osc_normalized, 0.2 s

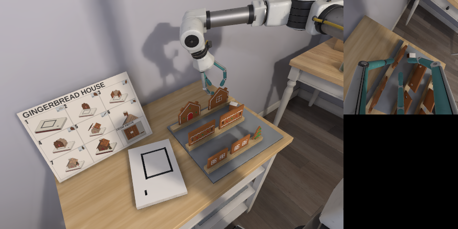R 557 -281 162, -8 -40 -91, -98 17 1, 46, tips 0 -29 200, 26 15 200, -26 15 200. Base. Camera 124 320 691, 57 -45 -68, -68 -73 -9

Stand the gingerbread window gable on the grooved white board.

[0.004, -0.007, -0.006, -0.011, 0.000, -0.007, 0.47, 0.000, 0.000, 0.000, 0.000, 0.000, 0.000, 0.000, 0.000, 0.000, 0.000, 0.000, 0.000]
